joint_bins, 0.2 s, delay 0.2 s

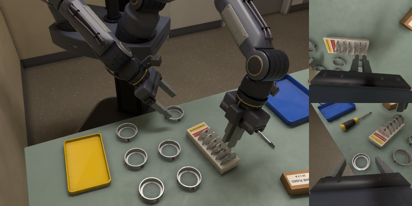R joints -40 81 17 63 14 26 110, 379 391 872, -12 70 -70, 98 17 0, 88. L joints 46 46 4 52 -3 67 -85, 505 593 911, 20 -17 -97, 65 76 0, 10. Torso joints 522. Camera 1033 582 1491, -69 -26 -67, -34 94 -1

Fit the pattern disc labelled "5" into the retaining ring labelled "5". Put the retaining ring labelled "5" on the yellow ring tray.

127 133 127 123 128 128 128 204 129 129 128 131 127 123 127 23 128
